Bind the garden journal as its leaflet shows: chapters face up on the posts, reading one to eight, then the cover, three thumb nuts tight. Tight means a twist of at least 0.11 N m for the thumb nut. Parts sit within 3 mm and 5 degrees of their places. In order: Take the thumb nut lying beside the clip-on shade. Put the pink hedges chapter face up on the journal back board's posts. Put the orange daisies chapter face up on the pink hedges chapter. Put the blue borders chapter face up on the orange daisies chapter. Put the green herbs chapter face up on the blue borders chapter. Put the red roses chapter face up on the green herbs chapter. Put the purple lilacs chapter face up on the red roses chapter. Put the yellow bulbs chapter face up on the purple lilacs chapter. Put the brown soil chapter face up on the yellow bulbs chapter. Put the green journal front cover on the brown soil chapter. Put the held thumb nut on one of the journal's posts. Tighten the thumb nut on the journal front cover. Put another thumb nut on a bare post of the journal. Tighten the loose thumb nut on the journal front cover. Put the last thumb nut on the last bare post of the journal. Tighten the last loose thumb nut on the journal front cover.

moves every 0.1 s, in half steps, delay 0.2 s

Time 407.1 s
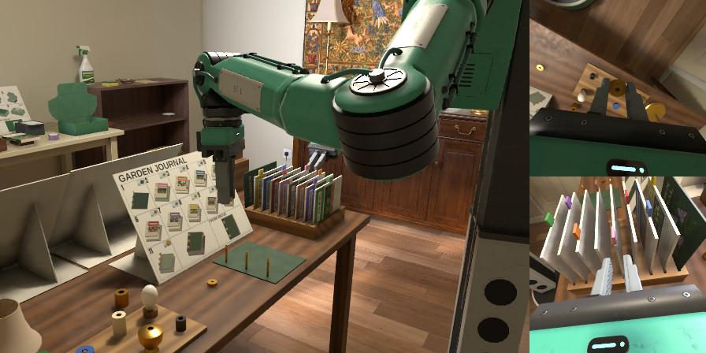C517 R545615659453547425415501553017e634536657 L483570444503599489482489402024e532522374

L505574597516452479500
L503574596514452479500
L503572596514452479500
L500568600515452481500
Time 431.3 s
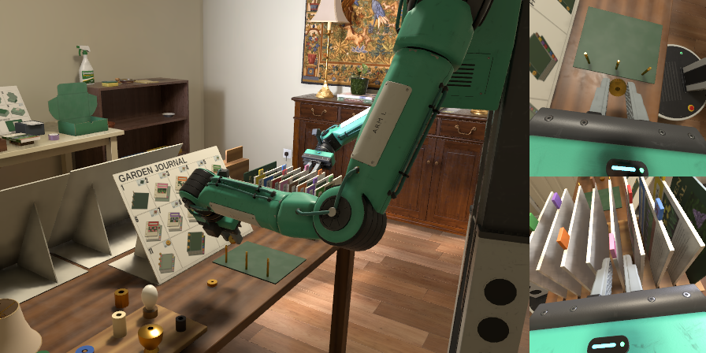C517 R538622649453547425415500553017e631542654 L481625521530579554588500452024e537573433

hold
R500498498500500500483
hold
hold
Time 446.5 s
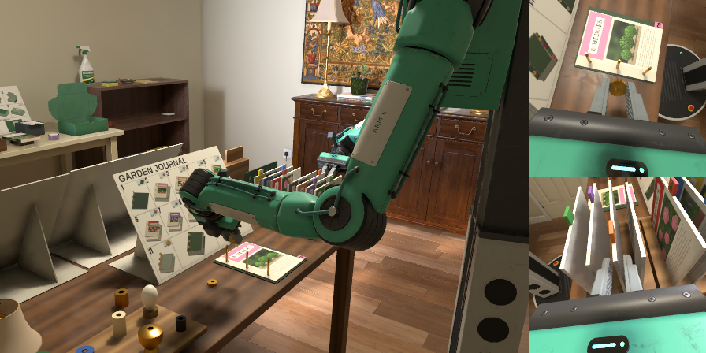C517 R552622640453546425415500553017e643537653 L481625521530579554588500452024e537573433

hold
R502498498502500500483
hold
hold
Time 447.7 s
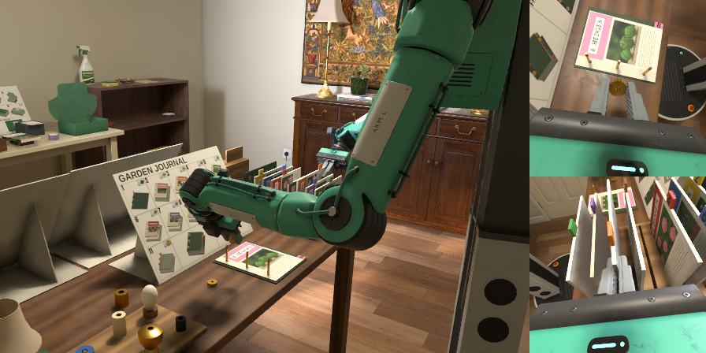C517 R551616639453547426415499553005e645533655 L481625521530579554588500452024e537573433

R500392496483500511500
R500388494479500512500
R501392492479500512500
R499402486477502510500
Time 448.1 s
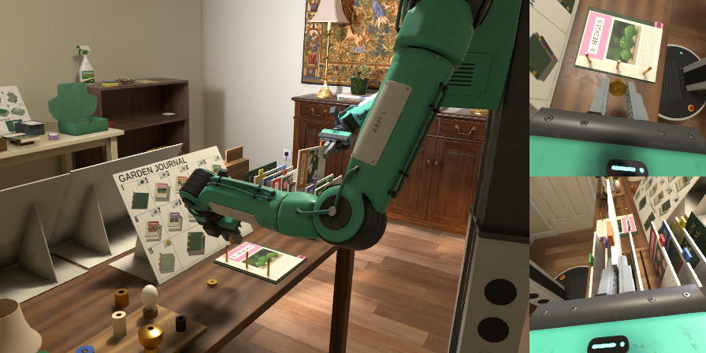C517 R551595638450537422416500554005e649520660 L481625521530579554588500452024e537573433

R496428472476508504500
R491454455472514500500
R490478443472518496500
R489492437471520492500e524530476
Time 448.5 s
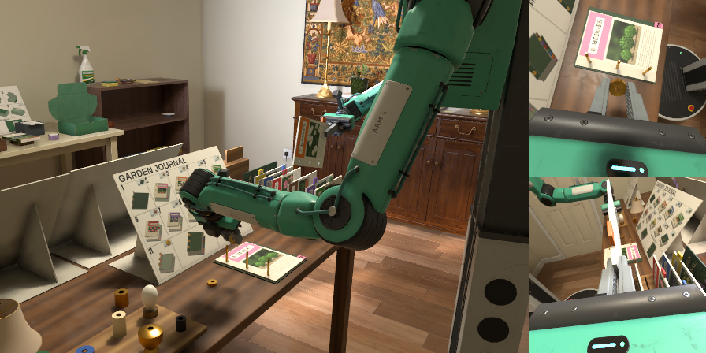C517 R550578635446523419417503556005e653512661 L481625521530579554588500452024e537573433

R489498433471522490500e524532474
R489500433471522490500
R489500435471522490500
R489498435473520490500
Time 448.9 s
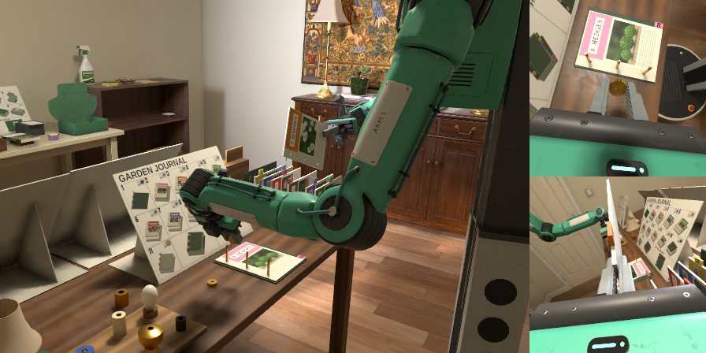C517 R547576623435509424427521565005e659518656 L481625521530579554588500452024e537573433

R489498435473520490500
R489500435471520490500
R489502437471522490500
R489506437473522490500e520550445
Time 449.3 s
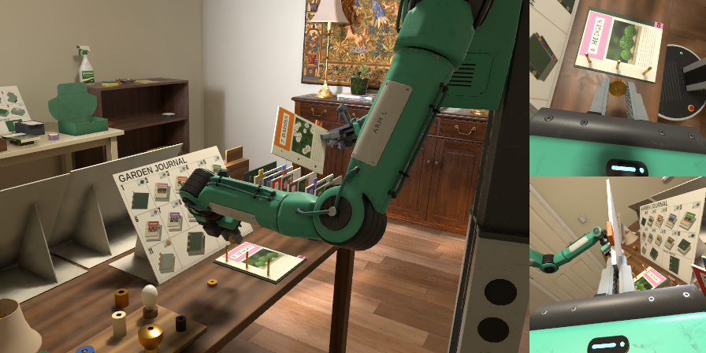C517 R544576609424500435441541569005e665527647 L481625521530579554588500452024e537573433

R489518437473520490500
R487528437473520490500
R485536439471522490500
R485544439471522490500
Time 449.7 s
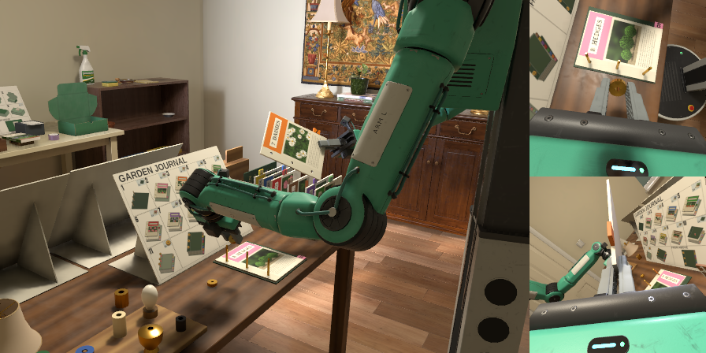C517 R540580594413493451458562566005e670539634 L481625521530579554588500452024e537573433

R485548439473520490500
R485546441473520490500
R485546441471522490500
R487548441473522490500
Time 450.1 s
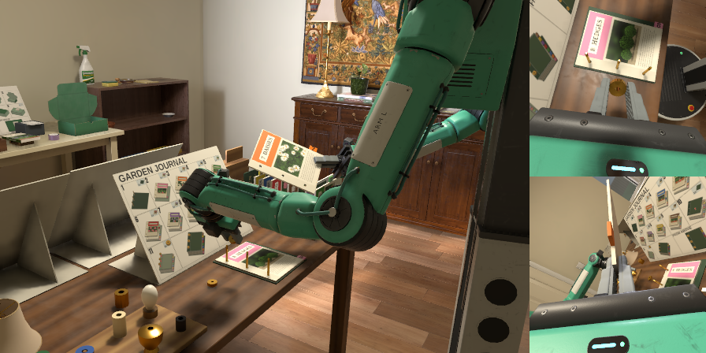C517 R536590581406492468474578556005e672553614 L481625521530579554588500452024e537573433

R487548439473520490500
R487552441471520490500
R482560446473520490500e476526396
R480568452475520490500e465524405
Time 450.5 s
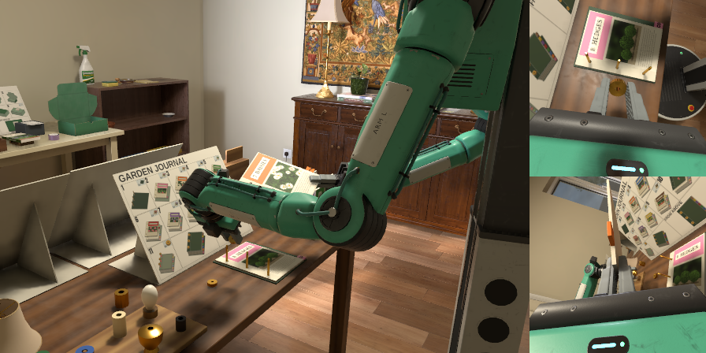C517 R533601568401494485489591541005e671562589 L481625521530579554588500452024e537573433

R475578460477518490500
R473588464477518490500
R473586466479516492500
R473580464483512493500
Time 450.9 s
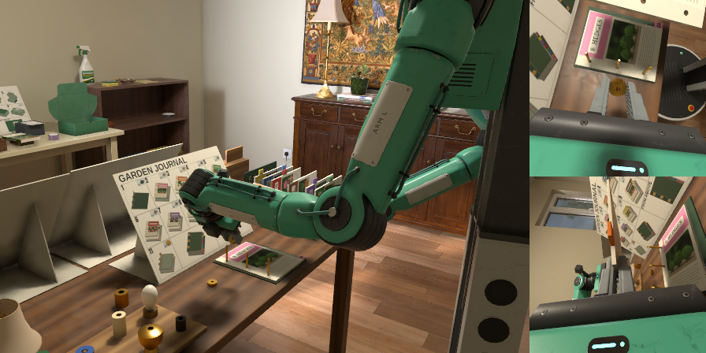C517 R528617558400500500501597523005e663568567 L481625521530579554588500452024e537573433

R478560470488508495500
R487538481492506497500
R497516492
hold
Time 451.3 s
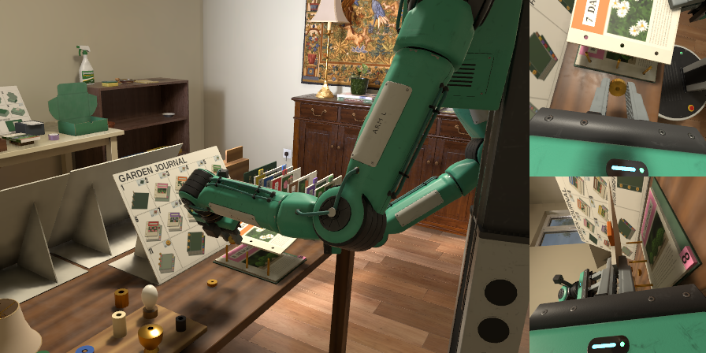C517 R522633551401506509506599512005e651573554 L481625521530579554588500452024e537573433

hold
R502498500
hold
R502500502
hold
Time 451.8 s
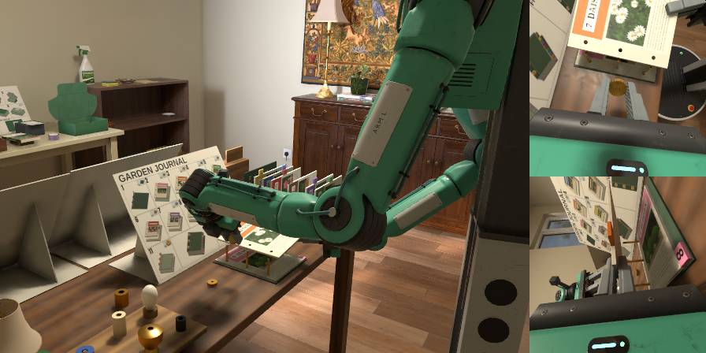C517 R522634550401506509507599511005e649573553 L481625521530579554588500452024e537573433

hold
hold
R500498498
R498500496
R499500492
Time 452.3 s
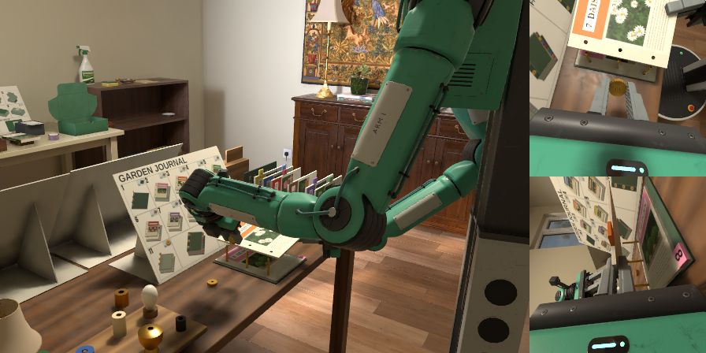C517 R521634551401506509507599511005e649573553 L481625521530579554588500452024e537573433

R499498492
R497498492
R497500492
R499500492
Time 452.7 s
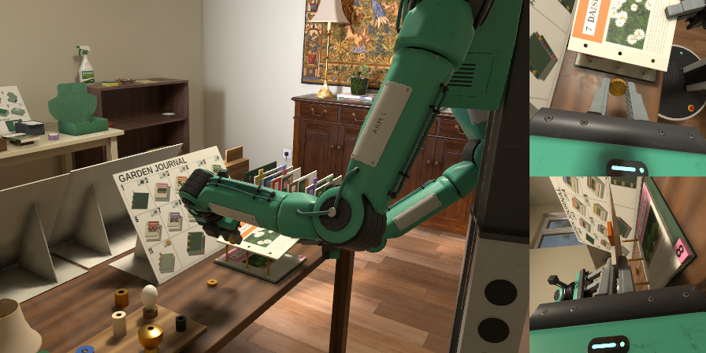C517 R521634549401506509507599511005e648573552 L481625521530579554588500452024e537573433

R498500494
R500504496
R502506498
R502508500
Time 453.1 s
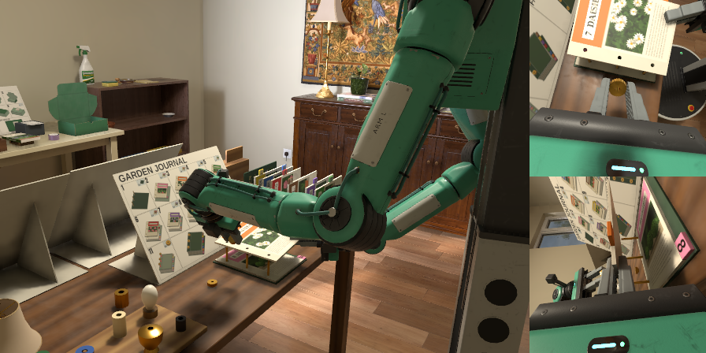C517 R520635547401506509507599511005e647573551 L481625521530579554588500452024e537573433

R502508502
R502506500
R502502500
hold
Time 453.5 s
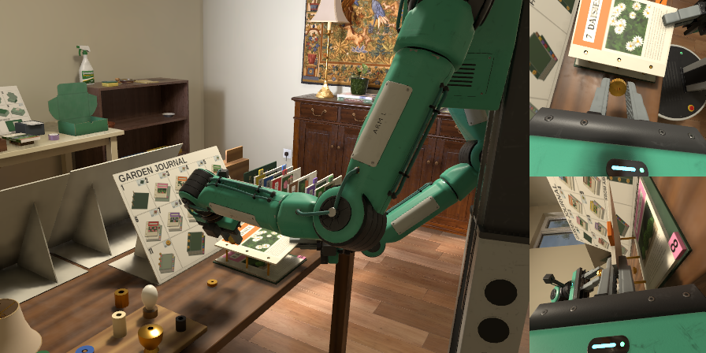C517 R520637547401506509507599511005e645574551 L481625521530579554588500452024e537573433

hold
R502504500
R502512500
R502522502
R502530502
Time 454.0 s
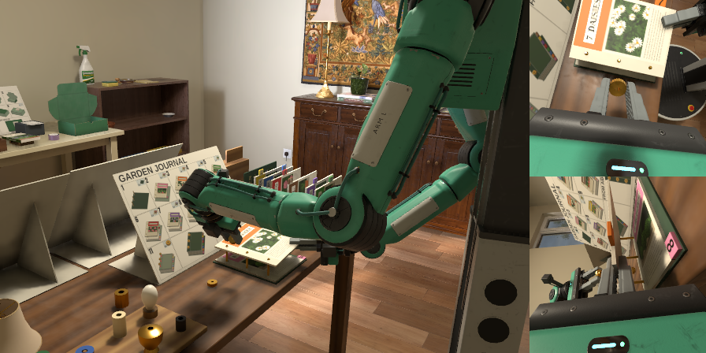C517 R520638547401506509507599511005e645574551 L481625521530579554588500452024e537573433

R502532502
R502526500
R502516500
R502510500500500500515
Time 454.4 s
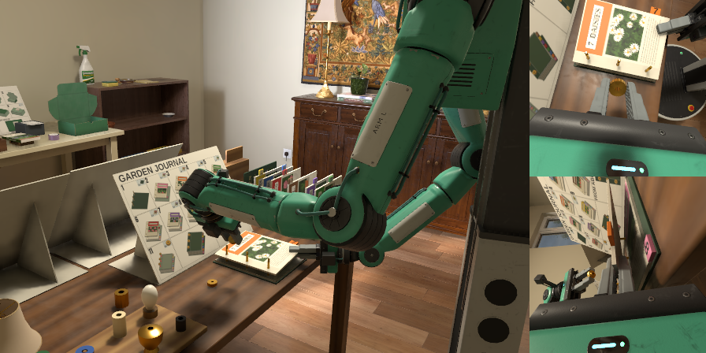C517 R520645547401506509507599511005e641576552 L481625521530579554588500452024e537573433

R502502500500500500505
hold
hold
hold
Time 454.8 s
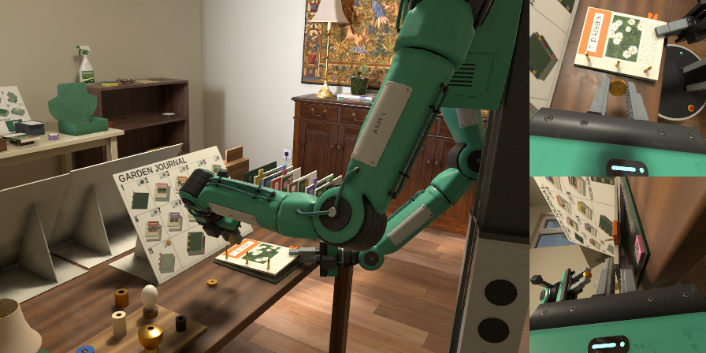C517 R520647547401506509507599511009e639577552 L481625521530579554588500452024e537573433

R510498501
R520498500
R536496499e525494508
R546490498502498500508
R546472502506496502500
